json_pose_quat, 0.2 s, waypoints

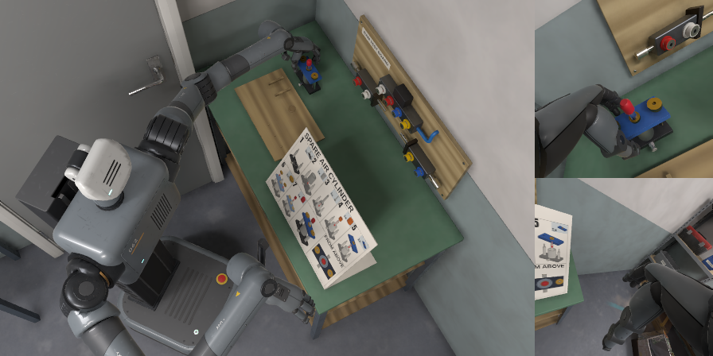R 505 3 295, 0 0 -100, 100 0 0, 96, tips 17 -13 122, 29 106 124, 6 107 125, -18 107 121. L 206 850 81, 15 -10 -98, -62 -79 -2, 64, tips 17 -6 124, 27 -87 125, 6 -87 125, -13 -41 67. Camera 621 -265 1745, -20 35 -91, 91 41 -4
{"right": {"position": [0.505, 0.003, 0.295], "rotation": [0.000, 0.707, 0.707, 0.000], "gripper": 0.096, "thumb": [0.017, -0.013, 0.122], "index": [0.029, 0.106, 0.124], "middle": [0.006, 0.107, 0.125], "ring": [-0.018, 0.107, 0.121]}, "left": {"position": [0.206, 0.850, 0.081], "rotation": [0.021, 0.941, -0.327, 0.090], "gripper": 0.064, "thumb": [0.017, -0.006, 0.124], "index": [0.027, -0.087, 0.125], "middle": [0.006, -0.087, 0.125], "ring": [-0.013, -0.041, 0.067]}}

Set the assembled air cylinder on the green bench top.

{"right": {"position": [0.505, 0.002, 0.295]}, "left": {"position": [0.206, 0.849, 0.082], "rotation": [0.021, 0.941, -0.327, 0.089], "gripper": 0.065, "index": [0.028, -0.088, 0.125]}}
